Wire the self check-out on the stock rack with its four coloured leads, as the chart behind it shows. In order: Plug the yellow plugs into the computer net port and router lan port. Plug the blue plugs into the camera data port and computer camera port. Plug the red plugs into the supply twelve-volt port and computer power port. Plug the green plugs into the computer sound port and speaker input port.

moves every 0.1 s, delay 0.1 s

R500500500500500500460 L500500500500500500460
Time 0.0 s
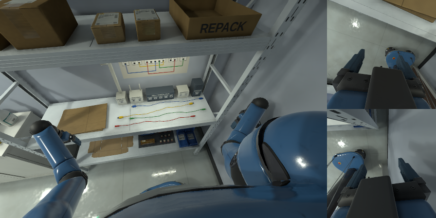C552 R633687354500600500596500529094e581643295 L355687318500600500596500529094e410643262

R496500500500501500460 L502500499500499500460
R490499501500502500460 L505499498501496500460
R477499502501505500500 L509500497501491500500
R464500503502510501460 L512500496501487500500
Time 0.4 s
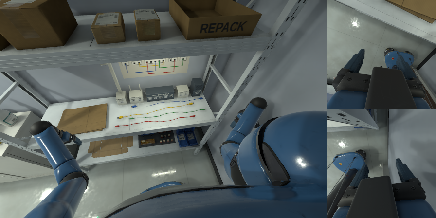C552 R626687355500600501597500523060e578645294 L358687317500600501592500538076e412644260

R452500504502515501460 L514500496502482501460
R444500506502519500500 L516500495503477502460
R440500506503523500500 L516500495503474502473
R439499506504525500500 L516500495503472502500
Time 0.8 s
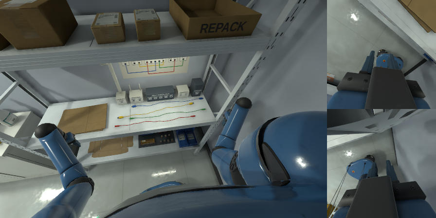C552 R601687357501600505600499492027e566651288 L365687315496600504573500568027e418649256

R439500506504527500500 L515499495503472502500
R440500507504529500500 L514499495503473502500
R440500507504530499500 L514500495502472503500
R440500506504529499500 L514500495502472503500
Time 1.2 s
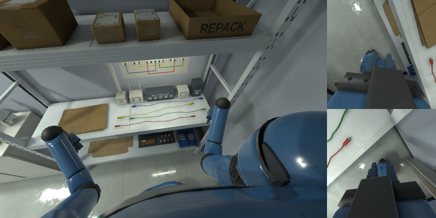C552 R574687360507599510587499450027e555654281 L371687313489599505538499593027e425652251

R440500506504528499500 L514500495502473503500
R440499506504528498500 L515500494501472503500
R440499506503526498500 L515500493500472503500
R440500506502524498500 L516499494500473503500
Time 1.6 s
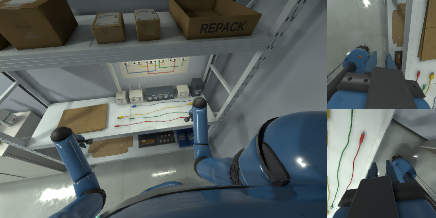C552 R551687363514598511563500422027e547655281 L377687311483599502501499600027e430654248

R445500505501521498500 L516500494500476503500
R451499505501516499500 L515500494500480503500
R463499503501511500500 L513500494500486502500
R476500502501506500500 L510499496500491501500
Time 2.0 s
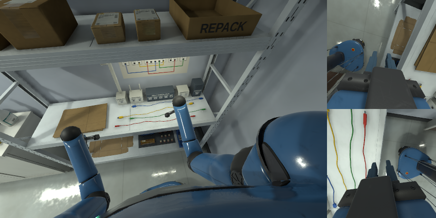C552 R530687364519598508542500409027e540653286 L384687308479598496471498596027e435655245

R488500501 L506499498499495500500
R496499500500501500500 L502500499
hold
L500500500
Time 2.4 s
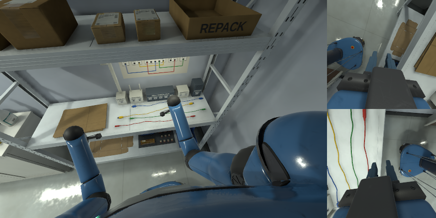C552 R527687365520598508539500408027e539652287 L385687307479598494467499594027e435655245

hold
R500500500 B502499499
B506497498
B511493496
B516490493
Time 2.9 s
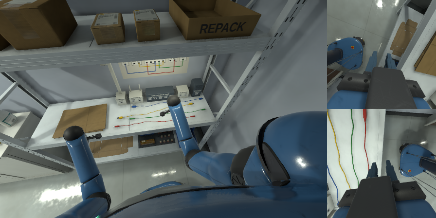C552 R527687365520598508539500408027e540652289 L385687308480598495467498594027e435655247

B521487491
B525485489
B529482488
B532481487
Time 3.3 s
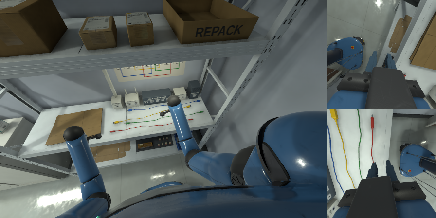C552 R527687365519598508539500408027e540652289 L385687307480598494467499594027e435655247

B533480486
B534479486
B534479486
B533479486
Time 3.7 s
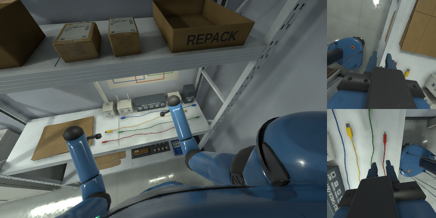C552 R527687365519598508539500408027e540652289 L385687307480598494467499594027e435655248

B531480486
B529482488
B525485490
B521487491
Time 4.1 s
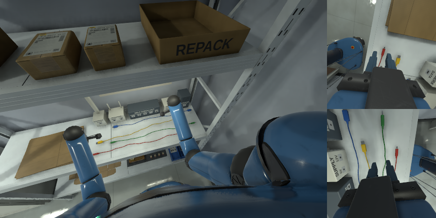C552 R526687364519598508539500408027e538652286 L385687307479598494467499594027e434655244

B517490493
B512493495
B506497497
hold
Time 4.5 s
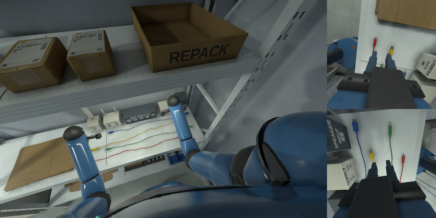C552 R526687364519598508539500408027e539652286 L385687307480598494467499594027e434655244

hold
hold
hold
hold
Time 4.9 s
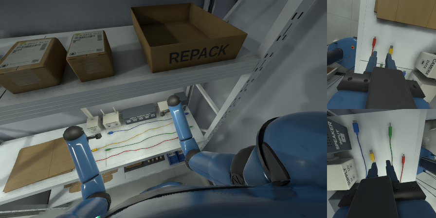C552 R527687365519598508539500408027e539652288 L385687308480598495467498594027e435655246

hold
R500502505 L500502505
R498504509 L498504510
R497508516500501500500 L496508518499499499500
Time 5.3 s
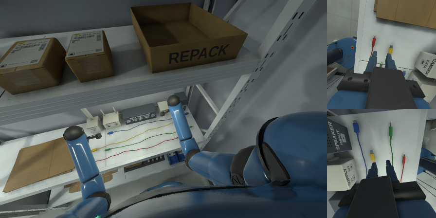C552 R526688366519598508539500408027e538652289 L385688309480598494467499594027e434655246

R496511522 L496511523
R497510520500501500500 L497509521
R498506513 L498506515500499500500
R499502505
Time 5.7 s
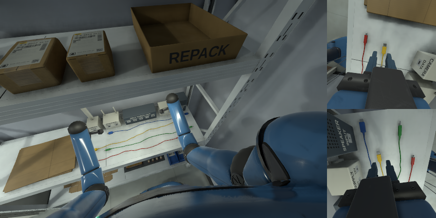C552 R525692374520598507538499407027e537649294 L383692318481598492466500594027e431652253

R500500500
hold
L500500500
L500500501
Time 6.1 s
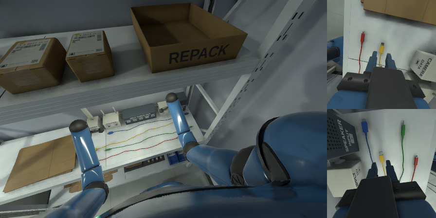C552 R525692375520598508538500407027e537649296 L383692319481598493465500594027e431652254

hold
hold
R500505500 L500506500
R500512500 L500513500
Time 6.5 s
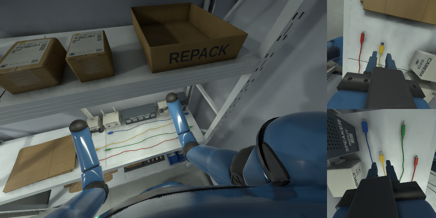C552 R525693375520598508538500408027e537649295 L383692318480598493465500594027e431652253

R500522500500501501500 L500522500500499500500
R500530501500502501500 L500529501
R500528501 L500527501500499500500
R500520501 L500520500
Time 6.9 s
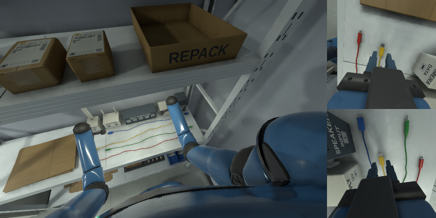C552 R525703375519598507536500407027e537649295 L383703319481598492464500593027e431653253

R500514500 L500514500
R500509499 L500510499
R500505499 L500505499
hold
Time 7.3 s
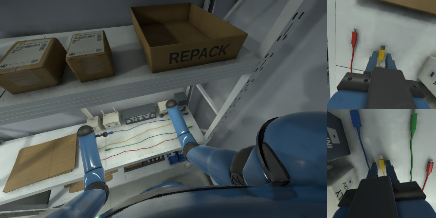C552 R525709375519598507536500407027e537649295 L383709319481598492464500593027e432653253

hold
R500500500500500500473 L500500500500500500473
hold
hold
L500499500
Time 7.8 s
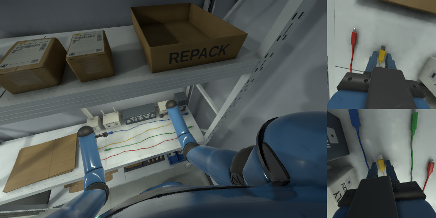C552 R525709375519598507536500407016e537649295 L383709319481598492464500593024e432653253

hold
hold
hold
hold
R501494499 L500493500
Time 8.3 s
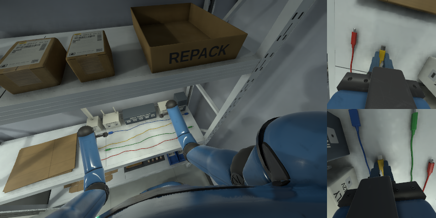C552 R525709375519598507536500407015e537649295 L383709319481598492464500593015e432653253

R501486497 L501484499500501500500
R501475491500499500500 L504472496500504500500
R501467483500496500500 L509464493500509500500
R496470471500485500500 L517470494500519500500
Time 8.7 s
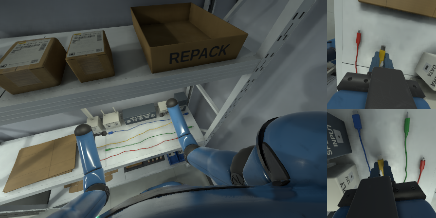C552 R525697370518598509542501409015e538651290 L386696317480598495474499597016e433654250

R489478464500474500500 L524482497499529500500
R483489468500469499500 L527492500499534500500
R478497476499468499500 L526498504500535500500
R475500482499467500500 L525501509500535500500
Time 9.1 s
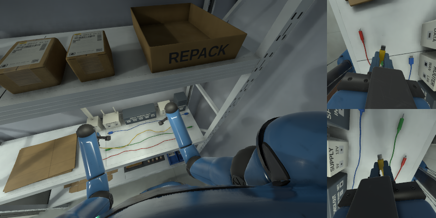C552 R517693358513598516579500438015e540655278 L397693318479598505525500597015e438656245

R473500487499466500500 L525501512500534499500
R471501492500467500500 L525500514500534499500
R469500496500467501500 L525500517500534500500
R467499501500467501500 L523500520500534500500
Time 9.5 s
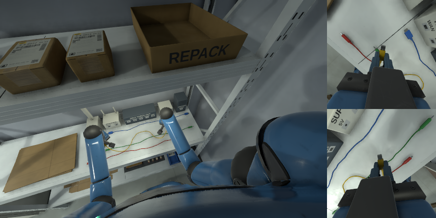C552 R505693354504598520598500479015e540656274 L407693324484598513566501575015e440656242

R466501507500468500500 L522501525500534499500
R463508517500470500500 L520507535500533499500
R464515526499474500500 L515514542500530500500
R471517530500484501500 L508516542501519500500
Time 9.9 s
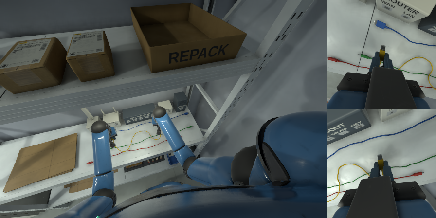C552 R488698363495598519596500527015e533653283 L416697341493598519595501531015e439654251

R480514529 L501514537501507500500
R489507522 L498508527501502500500
R495501515500500500500 L497502517
R498499507 L498500507
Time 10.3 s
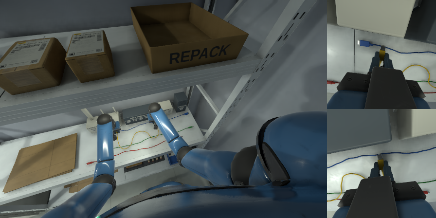C552 R484701371494598519596500529015e528649291 L416701351494598520596500528015e437650261

hold
hold
hold
R499500504 L498499504
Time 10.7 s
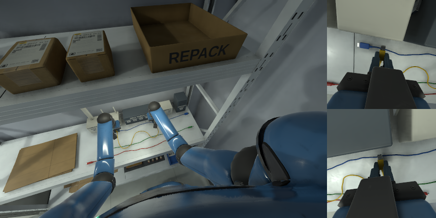C552 R483701372494598519596500529015e528648292 L415701352494598520596500528015e437650262

R498500508 L497499508499499500500
R497499510 L496500510
R497500510 L497500510
R498499510 L497499510
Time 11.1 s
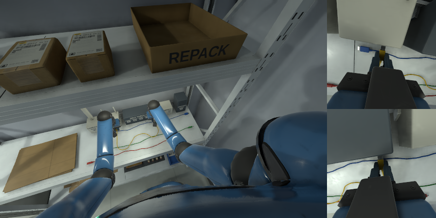C552 R482701376494598519596500529015e526646295 L414701356494598519596500529015e436648266

R498499509 L497499510
R497499510501501500500 L496500510501500500500
R496499512502501500500 L496500512502500501500
R496499513503500501500 L495500513503500501500
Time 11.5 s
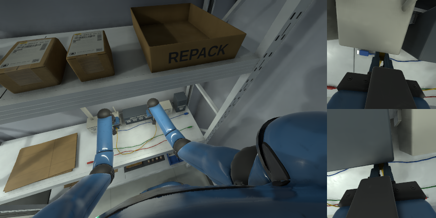C552 R481701379495598519596500528015e524644300 L413701359494598519596500528015e434646271

R496499515 L495500514
R496499515503500501500 L495499514503500501500
hold
R498499507 L497499507502499501500
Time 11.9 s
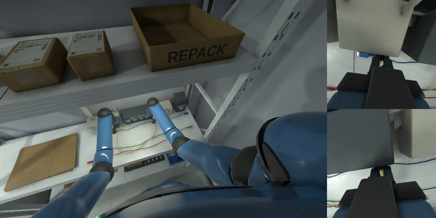C552 R480701381494598519596500528015e523644302 L412701361494598520596500528015e434645273

R500499501501500500500 L499499502501499501500
R500499500 L499499501
L499499501501500500500
hold
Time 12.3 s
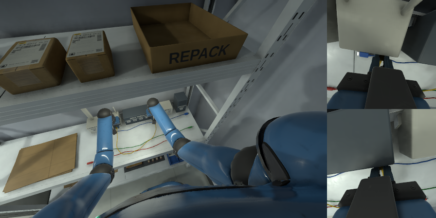C552 R481701379494598519596500529015e525644299 L413701359494598519596500528015e435646270

hold
L500500500500500500500 B500500500
hold
hold
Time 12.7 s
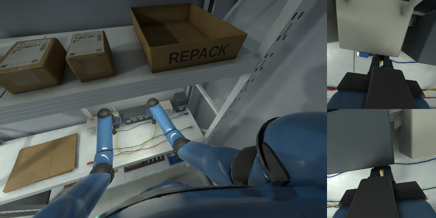C552 R481701379495598519596500529015e525645299 L413701359495598519596500528015e435646270

hold
R500499502501500501511 L500500500500500500511
hold
hold
hold
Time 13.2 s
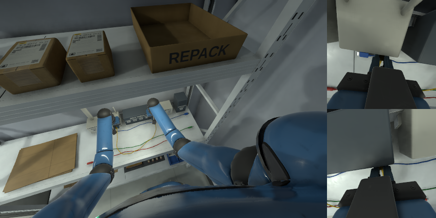C552 R481701379494598519596500529016e525645299 L413701359495598519596500528026e435646270

hold
hold
R500498498 L500497499
R501492496 L500492498
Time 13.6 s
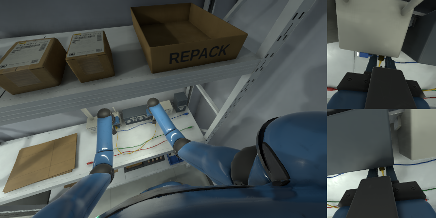C552 R481700379494598520596500529026e525645298 L413700358495598519596500528026e435646269

R505485494500502500503 L500486496501497501500
R514477493499507500500 L501480494501492500500
R527475494499514501500 L501479492500485499503
R542484497499523502500 L499484491500477499500
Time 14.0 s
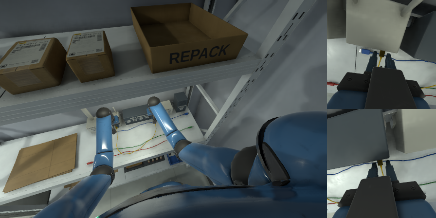C552 R486693377495598520598501521026e528647296 L413694357493598520593499537026e436647268

R550495501498530503500 L498490490501471499500
R550500504498533503500 L497495489501468498500
R546501505499533502500 L496498489501468498500
R543502507500533502500 L494500489502468499500
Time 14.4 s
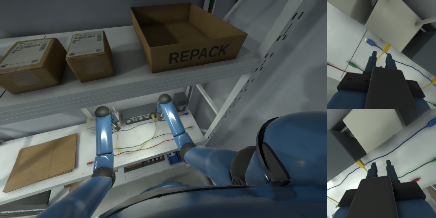C552 R506690378499598519597505476029e535649293 L412690352487598516568497573029e436648266

R541501509501533503500 L493501490502468499500
R541501511501533503500 L492502491502468499500
R542501513501533502500 L490502494502468499500
R543501516501533502500 L489502498502468500500
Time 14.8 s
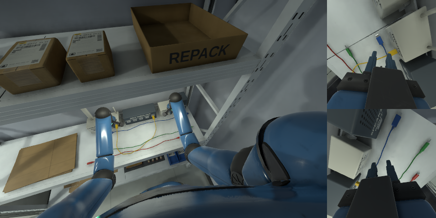C552 R525691382505598519573510432029e541649295 L409691348482598512525493597029e437649265

R543501518502531502500 L489501502502470500500
R541501519502527502500 L489502503501474500500
R536501516502521501500 L490501503501479500500
R525501510501513500500 L493501502501486500500
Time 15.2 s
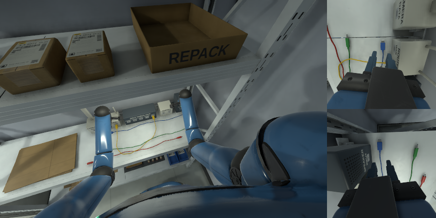C552 R543692390510598518536513407029e545647301 L404692348478597505483491598029e435646269

R514499506501506500500 L496500502501492500500
R506499502
R501499500500500500500
hold
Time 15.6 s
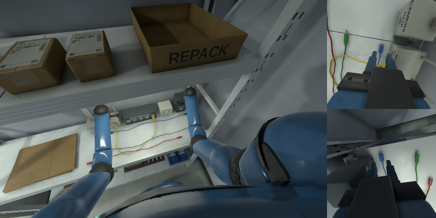C552 R549692392511598518527514405029e546646303 L402692349478597504472490596029e434646270

L500500500
R500502500 L500502500
R500507501 L499507501
R499515503500500501500 L499515502500499500500
